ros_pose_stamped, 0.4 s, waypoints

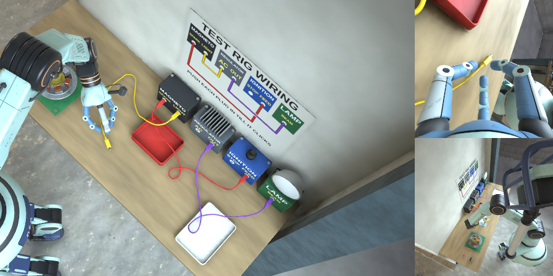R 291 284 43, 26 -65 -71, -68 -65 34, 28, tips 0 -22 146, 19 11 146, -19 11 146. Base. Camera 361 -276 1476, 16 34 -92, 99 -4 16
pose: {position: {x: 0.2910, y: 0.2844, z: 0.0435}, orientation: {x: 0.871, y: -0.309, z: 0.252, w: 0.286}}
gripper: {position: 0.0281}
thumb: {thumb_x: 0.0000, thumb_y: -0.0218, thumb_z: 0.1465}
index: {index_x: 0.0194, index_y: 0.0112, index_z: 0.1461}
middle: {middle_x: -0.0191, middle_y: 0.0107, middle_z: 0.1463}
base: {forward: 0.0000, left: 0.0000, turn_left: 0.000}

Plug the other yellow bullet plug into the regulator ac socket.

pose: {position: {x: 0.2955, y: 0.2525, z: 0.0283}, orientation: {x: 0.870, y: -0.312, z: 0.250, w: 0.288}}
gripper: {position: 0.0283}
thumb: {thumb_x: 0.0000, thumb_y: -0.0220, thumb_z: 0.1465}
index: {index_x: 0.0194, index_y: 0.0113, index_z: 0.1461}
middle: {middle_x: -0.0184, middle_y: 0.0104, middle_z: 0.1463}
base: {forward: 0.0000, left: 0.0001, turn_left: 0.000}
